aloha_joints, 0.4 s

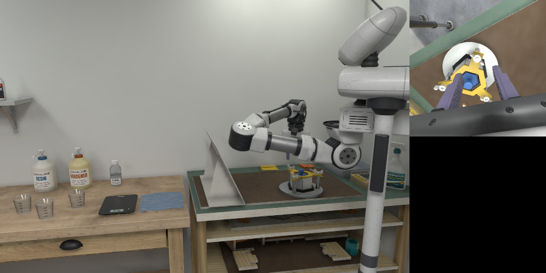R joints -32 98 65 141 -114 -99 134, 452 -179 1022, 0 0 -100, 92 40 0, 50. Torso joints 629. Base. Camera 89 1214 1416, 50 -84 -21, -86 -51 -3
[-0.557, 1.706, 1.134, 2.458, -1.997, -1.729, 2.332, 0.46, 0.629, 0.000, 0.000, 0.000]

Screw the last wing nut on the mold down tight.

[-0.563, 1.728, 1.122, 2.447, -2.021, -1.722, 2.341, 0.46, 0.629, 0.000, 0.000, 0.000]
